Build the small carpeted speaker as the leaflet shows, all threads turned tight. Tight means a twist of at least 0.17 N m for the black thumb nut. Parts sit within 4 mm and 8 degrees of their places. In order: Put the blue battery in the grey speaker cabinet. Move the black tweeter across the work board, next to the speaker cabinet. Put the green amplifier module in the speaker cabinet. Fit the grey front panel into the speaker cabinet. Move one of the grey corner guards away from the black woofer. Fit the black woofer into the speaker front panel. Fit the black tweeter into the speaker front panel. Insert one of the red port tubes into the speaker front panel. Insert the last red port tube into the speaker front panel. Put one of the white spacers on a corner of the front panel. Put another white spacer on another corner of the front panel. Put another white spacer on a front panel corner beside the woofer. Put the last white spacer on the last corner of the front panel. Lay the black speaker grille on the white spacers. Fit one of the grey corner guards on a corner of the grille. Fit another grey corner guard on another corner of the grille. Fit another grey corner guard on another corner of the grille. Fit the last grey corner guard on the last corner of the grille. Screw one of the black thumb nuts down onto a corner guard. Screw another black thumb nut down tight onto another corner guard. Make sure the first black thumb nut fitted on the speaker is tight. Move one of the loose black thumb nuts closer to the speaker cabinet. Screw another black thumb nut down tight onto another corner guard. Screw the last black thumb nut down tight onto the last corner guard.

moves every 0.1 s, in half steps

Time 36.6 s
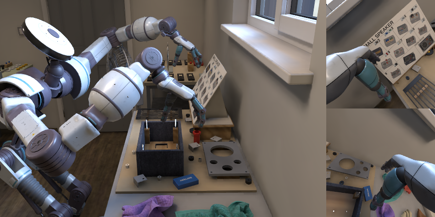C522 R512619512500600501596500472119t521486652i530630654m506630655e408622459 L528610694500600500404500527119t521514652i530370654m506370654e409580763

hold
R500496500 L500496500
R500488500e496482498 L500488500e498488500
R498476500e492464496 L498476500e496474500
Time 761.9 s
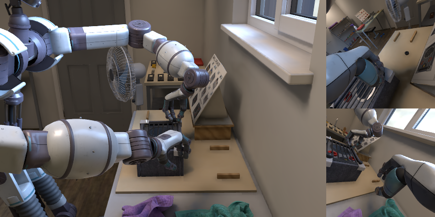C522 R507641478532588535559453565036t521529653i534586655m509586654e389570379 L508649586497600502582504442013t521460653i534426655m509427654e465559645

hold
hold
L501500502500500500500
hold
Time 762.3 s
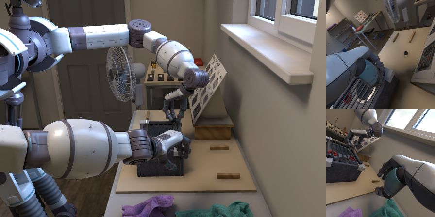C522 R507641478532588535559453565036t521529653i534586655m509586654e389570379 L508649586497600502581504441013t521460653i534426655m509427654e466558645

hold
hold
Lt502491498i499505499m500504499
Lt500499500i500501500m500501500
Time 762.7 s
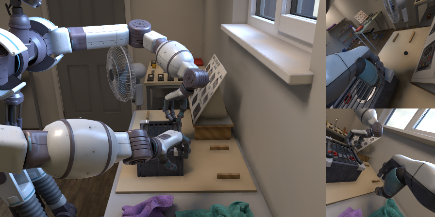C522 R507641478532588535559453565036t521529653i534586655m509586654e389570379 L508649586497600502581504441014t521460653i534425655m509427654e466558645

L501498502500496498500t500501500i500499500m500499500
L501496502500494498500
L501492502500494500500t500500499i500499499m500499499
L501486502500490500500t500501500i500499500m500499500
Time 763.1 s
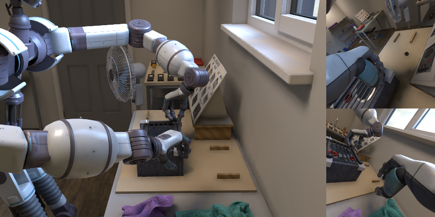C522 R507641478532588535559453565036t521529653i534586655m509586654e389570379 L508647587497600502583504444017t521462653i534424654m509425654e465558645

L501482502500464500500t500504500i500495500m500496500
L502482500500434500500t501505500i500494500m500493500e488506522
L501492502500408500500t501503500m500494500e482512539
L501498502498394500500i499497500e471514557
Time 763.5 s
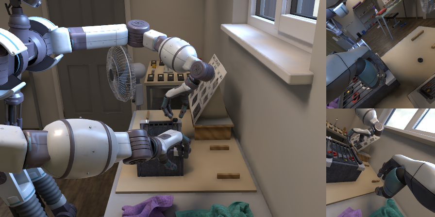C522 R507641478532588535559453565036t521529653i534586655m509586654e389570379 L509644587497600501600503491027t521466653i534419654m509418654e463559650

L499504504498388500500
L499500504498386500500e449512588
L497500503498386500500
L497502503498386500500e429500602
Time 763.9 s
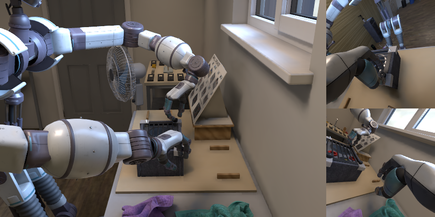C522 R507641478532588535559453565036t521529653i534586655m509586654e389570379 L509645587497600500575502567028t521466653i533418654m509418654e454562666

L497498503496386499500e421490602
L497500503497386497500
L496500501497394497500e422480582
L496498501495406497500
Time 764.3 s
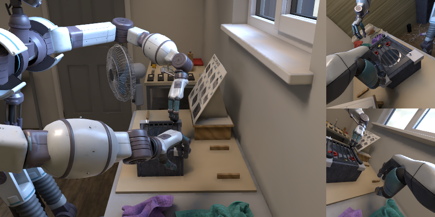C522 R507641478532588535559453565036t521529653i534586655m509586654e389570379 L508645588499600499506501600028t521466653i533418655m509418654e439558685

L498496500495418497500e447460547
L496500499496426499500
L497500497496440499500
L499498498499452498500e481470512
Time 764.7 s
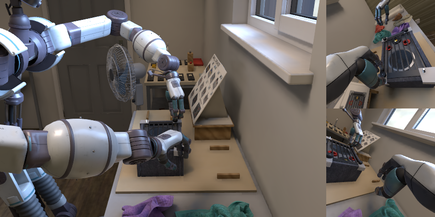C522 R507641478532588535559453565036t521529653i534586655m509586654e389570379 L508645588501600497458503591028t521466653i533418655m509418654e431549691

L498500500499462498500e485490511
L498500500499468498500e487506511
L498502501500474500500
L500498500500476500500
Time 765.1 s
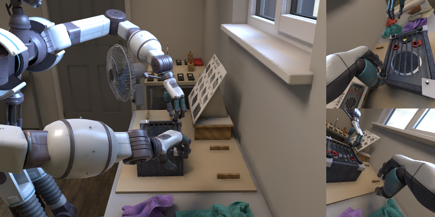C522 R507641478532588535559453565036t521529653i534586655m509586654e389570379 L508645588502600498439503579028t521466653i533418655m509418654e428548693

L499498498500476500500
L499502498500476500500
L499500498500472498500
L500500500500466498500
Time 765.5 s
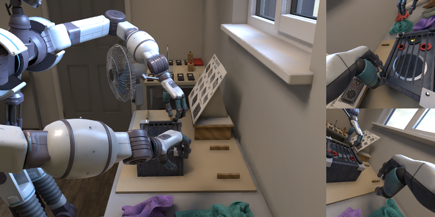C522 R507641478532588535559453565036t521529653i534586655m509586654e389570379 L508645587502600498424503565028t521466653i533418655m509418654e428549694

L498500500500456500500
L500500500500446500500e505524497
L500500498500432498500
L501498496500422498500e533524475
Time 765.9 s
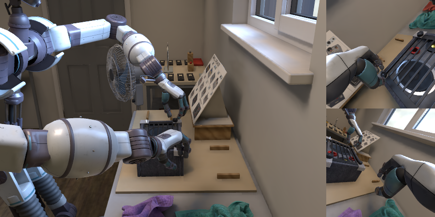C522 R507641478532588535559453565036t521529653i534586655m509586654e389570379 L508645588503600499404503527028t521466653i533418655m509418654e429554693

L499502496500412500500
L501500496502400500500e572518435
L501502496502392499500e587516415
L499508496504388499500e591520401
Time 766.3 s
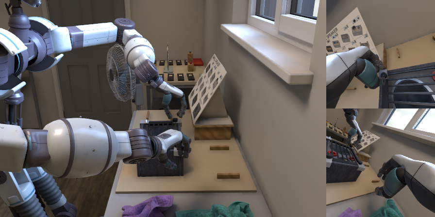C522 R507641478532588535559453565036t521529653i534586655m509586654e389570379 L508645587504600500410503456028t521466653i533418655m509418654e441559682

L499516496503392503500e586518396
L501516496504404501500e571516406
L499520498505426503500e549524428
L498518500503458503500e527524457
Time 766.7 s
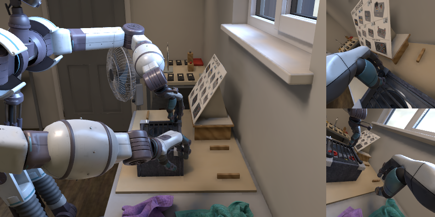C522 R507641478532588535560453565036t521529653i534586655m509586654e389570379 L508649587502600502453503412028t521466653i533418655m509418654e455564665

L500504500502482500500
hold
hold
hold
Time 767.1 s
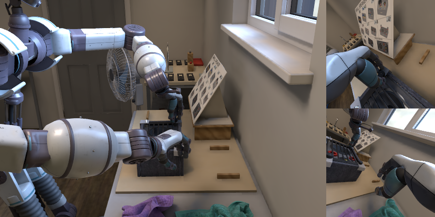C522 R507641478532588535559453565036t521529653i534586655m509586654e389570379 L508649587502600503457504410028t521466653i533418655m509418654e456565662

hold
hold
L500500500t500499500i500501500
L500498500t500496500i500504500m500504500
L500496498500502500500t500495500i500505500
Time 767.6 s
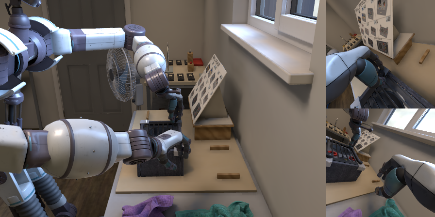C522 R507641478532588535559453565036t521529653i534586655m509586654e389570379 L508649587502600503456504410026t522465653i533419655m509419654e456565662

L500496498500504500500i500505500m500504500
L500498498500504500500t500497500i500505500m500504500
L500500500500510500500t500497500i501500500m500504500
L500500502500534500500t500501500m500504500
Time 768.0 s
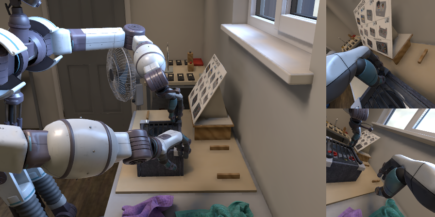C522 R507641478532588535559453565036t521529653i534586655m509586654e389570379 L508648587502600503453504412017t522461653i534423655m509424654e456565663

L500498502500562500500t500498499i500503499m500501499e470474548
L499498504500586500500t500492498i499506499m500502499
L498498501500600502500t501486496i499508498m500503498e434470584
L498498501498606501500t501485496i499507498m500505498e422474592
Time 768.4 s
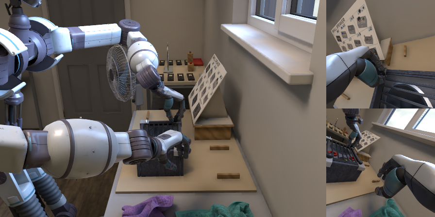C522 R507641478532588535559453565036t521529653i534586655m509586654e389570379 L508648587502600503412503452014t522460653i534425654m509425654e447559675

L499498504496606499500t501484495i498508497m500506497
L499498504496604499500e421482577
L499498504496598499500i498509497m500507497
L499498504498586501500e454468536
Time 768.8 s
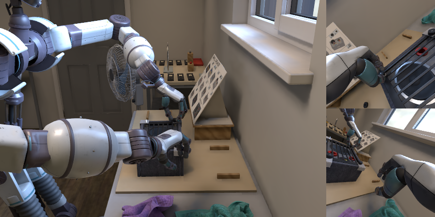C522 R507641478532588535559453565036t521529653i534586655m509586654e389570379 L508649587503600501403503525013t522459652i534425654m509425654e432555690

L500498502498572501500
L501498502498556501500
L501498502496544501500e493488504
L500498502498536501500e497496503
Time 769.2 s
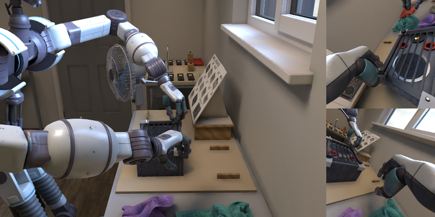C522 R507641478532588535559453565036t521529653i534586655m509586654e389570379 L508648587503600499423503564013t522458652i534425654m509425654e429549692

L501498502498530501500e500504502
L502498500500526502500e500512502
L500498500500522500500
L500498500500522500500
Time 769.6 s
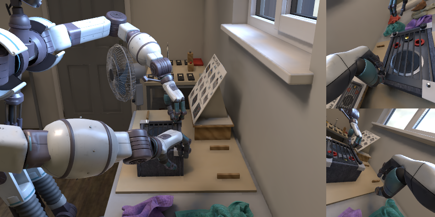C522 R507641478532588535559453565036t521529653i534586655m509586654e389570379 L508648587502600498437503578013t522458652i534425654m509425654e429551693

L500498500500524500500
L500498500500526502500
L500500500500530502500
L500500500500536500500
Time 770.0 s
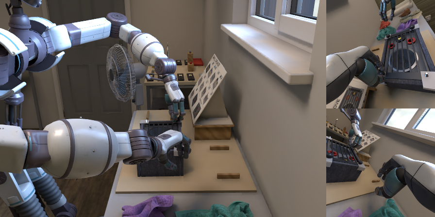C522 R507641478532588535559453565036t521529653i534586655m509586654e389570379 L508648587501600497454503589013t522459652i534425654m509425654e430553692

L500498500500544500500
L502500500500558500500
L502500500500568500500e534536471
L502500500500574500500
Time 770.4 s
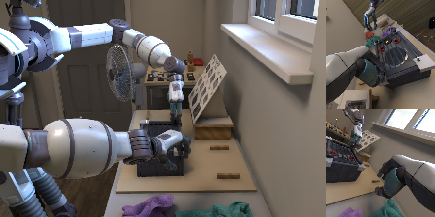C522 R507641478532588535559453565036t521529653i534586655m509586654e389570379 L508648588500600496492504600013t522459652i534425654m509425654e434561689

L502502499502572500500
L500502498501552502500
L500500500501528502500e523502475
L500500500502510500500
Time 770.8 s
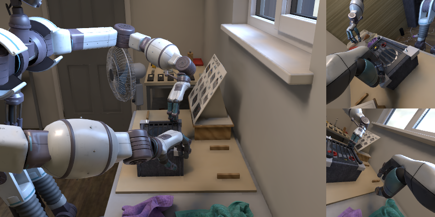C522 R507641478532588535559453565036t521529653i534586655m509586654e389570379 L509648587498600496529504595013t522459652i534425654m509425654e441565683

hold
hold
hold
hold
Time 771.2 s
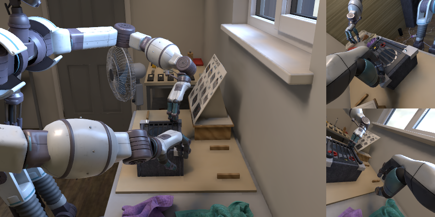C522 R507641478532588535559453565036t521529653i534586655m509586654e389570379 L509648587499600497530504595013t522459652i534425654m509425653e441565682

L500502500500502500500
L500504500t502475491i498514495m499512495
L500504500500502500500t504462483i497521492m498518492
L500504500500506500500t504461483
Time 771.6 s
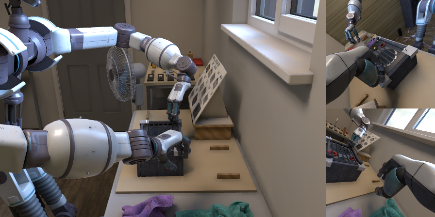C522 R507641478532588535559453565036t521529653i534586655m509586654e389570379 L509648587499600497531504595012t522459652i535427654m508426653e441565682

L500502500500528500500t504461482m499518492
L500502500500550500500t505461482m500517492e537506460
L500504498502568500500
L500504498502578500500e556502432
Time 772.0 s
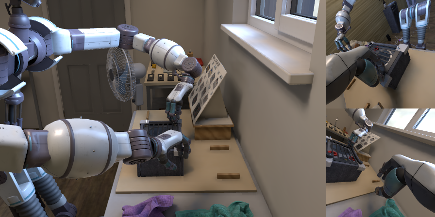C522 R507641478532588535559453565036t521529653i534586655m509586654e389570379 L509648587498600496559504580010t521457652i536427654m508426654e447566675

L500502498502574500500
L500502498502562500500
L499502498502540500500
L498502500502518500500
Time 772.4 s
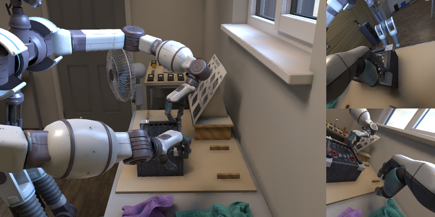C522 R507641478532588535559453565036t521529653i534586655m509586654e389570379 L509648587497600497588504548010t521457652i536427654m508426654e455567664

L498502500502506500500
hold
Li494520492
hold
hold
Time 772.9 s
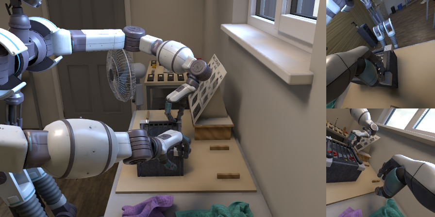C522 R507641478532588535559453565036t521529653i534586655m509586654e389570379 L509648587496600498589504546010t521457652i535427654m508426654e456567663

L498502500500528500500e514492477
L498502500500556500500
L499502498502574500500e532490444
L499502498502578500500
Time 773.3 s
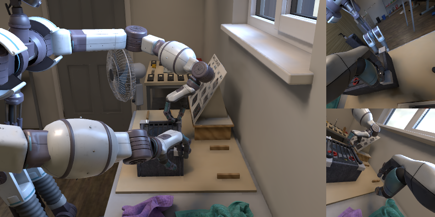C522 R507641478532588535560453565036t521529653i534586655m509586654e389570379 L509649587496600499599504515010t522457652i534426654m508427654e460566656

L498502500502574500500e524486454
L498502501502562500500i495523490
L498502501502540499500
L499500504500520498500
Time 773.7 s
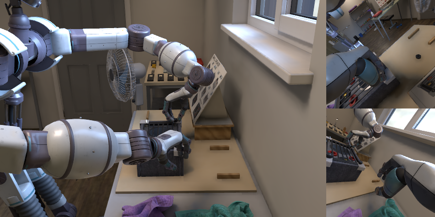C522 R507641478532588535559453565036t521529653i534586655m509586654e389570379 L509649586496600501596504473010t528458652i533424655m507430653e464564649

L501500504500508500500t497462482i497525489m500513492
hold
hold
Lt495463483
Lt497472489i498520493m500510495
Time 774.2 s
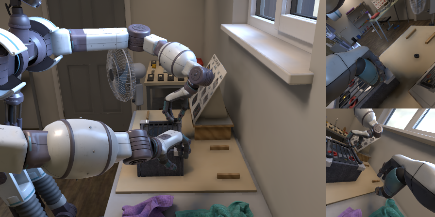C522 R507641478532588535559453565036t521529653i534586655m509586654e389570379 L509649586496600501595504470010t528457652i533424655m507430653e464564649

Lt498490497i499507498m500503498
Lt500501500i499500500m500499500
L501500504500500500500i499499500
L501498504500498500500i500499500m500499500
L501492504500496500500t500500499i500499500m500498500
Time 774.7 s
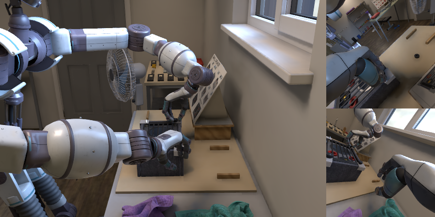C522 R507641478532588535559453565036t521529653i534586655m509586654e389570379 L509648586496600501596504471014t528460653i533422655m507429653e464564649

L501486504500490500500t499502499i500497499m500496500
L501482504500468498500t497506500i500494499m501490500e492492517
L501484504500442498500t495506501i500496500m502490501e484496531
L501488504500420500500t495504501i500499500m502494501e476504548
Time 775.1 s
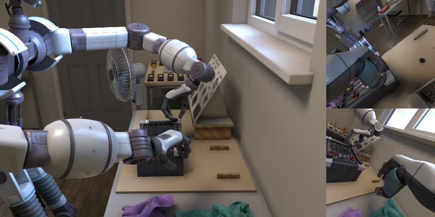C522 R507641478532588535559453565036t521529653i534586655m509586654e389570379 L509645587497600501600503493026t526465652i533417654m507420654e462562652

L501498504500406502500e466512564
L501502504498400500500
L499500504498398500500t499500500e443506587
L497498503498398500500
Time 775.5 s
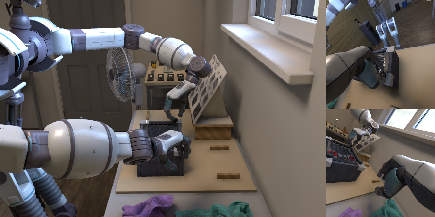C522 R507641478532588535559453565036t521529653i534586655m509586654e389570379 L509645587497600500581503559028t522466653i533418654m509418654e454564667

L496498501496398499500e430496592
L496502501497398497500
L498500501497400497500e424482582
L500498502497406497500
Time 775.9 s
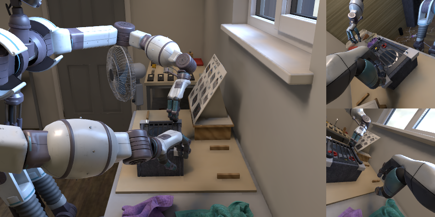C522 R507641478532588535559453565036t521529653i534586655m509586654e389570379 L509645587499600498520502598028t522466653i533418654m509418654e439562684

L498498501497414497500e442466551
L494506500497428497500
L496508499497442497500
L497516497498456500500e487472509
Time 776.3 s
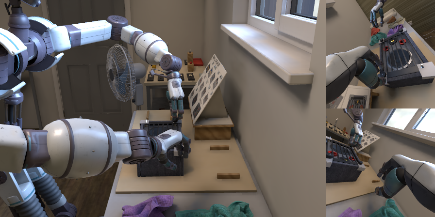C522 R507641478532588535559453565036t521529653i534586655m509586654e389570379 L508646588501600497467503594028t522466653i533418654m509418654e430555692

L498518500498470500500e495476503
L500514500499484498500
L500510500500492498500
hold
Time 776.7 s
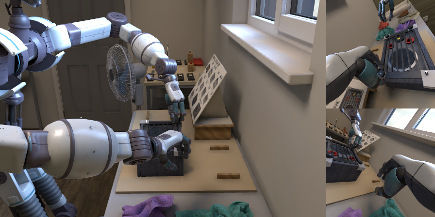C522 R507641478532588535559453565036t521529653i534586655m509586654e389570379 L508649587501600497453503588028t522466653i533418654m509418654e430552692

L500500500
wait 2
Lt499499500m500501500
Lt499496500i500504500m500505500
L500502500500502500500
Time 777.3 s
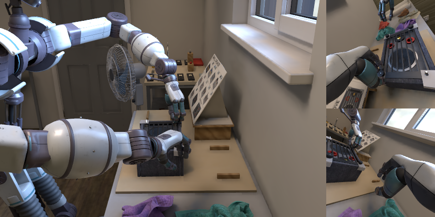C522 R507641478532588535559453565036t521529653i534586655m509586654e389570379 L508649587502600497453503588023t521464653i533420654m509421654e430552692

Lt500496500i500504500m500505500
L501500502500504500500t500497500i500504500m500505500
L501500502500506500500t500497500i500504500m500501500
L500500502500506500500t500496500i500499500m500499500
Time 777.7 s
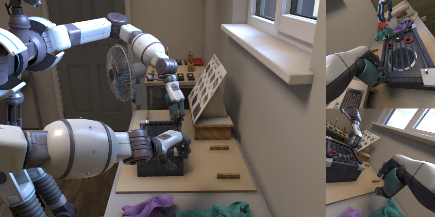C522 R507641478532588535559453565036t521529653i534586655m509586654e389570379 L509649587502600497456503590018t521461653i534422655m509424655e430553692

L500500502500506500500t501494498i500504498m500504498
L500500500500510500500t502478493i498512496m499513495
L502500500500518500500t504465485i497521493m499520491
L502500500500534502500t505462482i497522492m499520490
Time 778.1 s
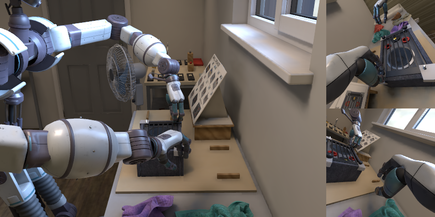C522 R507641478532588535559453565036t521529653i534586655m509586654e389570379 L509649588501600497466503594013t522458652i534423654m509426654e431555692

L500500500500550502500t505461482i497523491m499519490
L500500500500562500500m498519491e529534476
L500500498500562500500t502463483
L499498498500542500500
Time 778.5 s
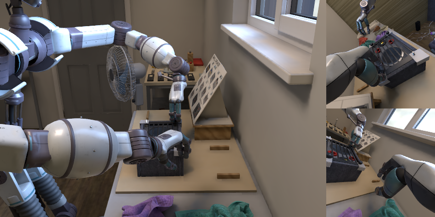C522 R507641478532588535559453565036t521529653i534586655m509586654e389570379 L509649588500600496507504600008t527456652i535424654m507430653e436563688

L499498498500520500500
Lt498464483m501514493
L498500500502502500500
hold
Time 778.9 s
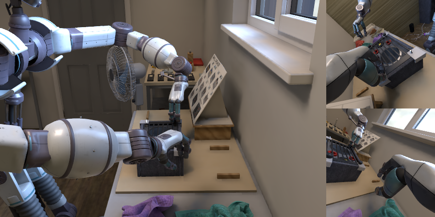C522 R507641478532588535559453565036t521529653i534586655m509586654e389570379 L509649588499600496512504599008t527456652i535424654m507430653e437564686

Lt496464483
L499500498500504500500
L499500498500520500500
L499500498500538500500e527504474
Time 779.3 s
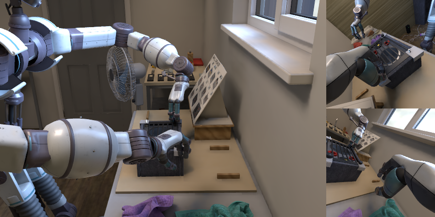C522 R507641478532588535559453565036t521529653i534586655m509586654e389570379 L509649588499600496521504598008t528456652i535423654m507431653e438565685

L499500498502544500500t494464483i495523491
L498500500502542500500
L496500499502528500500
L496500499502514500500t490465483m501511494
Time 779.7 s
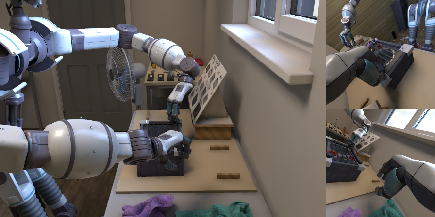C522 R508641478532588535559453565036t521529653i534586655m509586654e389570379 L509649587498600497543504590008t530456652i534423655m507433652e444566679

hold
L496500501500504500500
Lt488464482m500510494
hold
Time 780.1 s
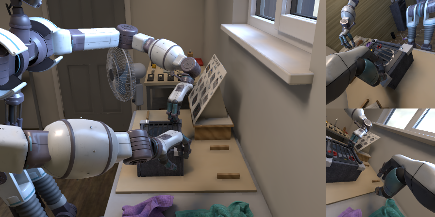C522 R507641478532588535559453565036t521529653i534586655m509586654e389570379 L510649587498600496544504589008t530456652i534423655m508432653e445566678

Lt496473489i497519493m500507496
Lt496491497i499506498m500503499
Lt500501500i499500500m501500500
Li499499500m500499500
Lt499500500
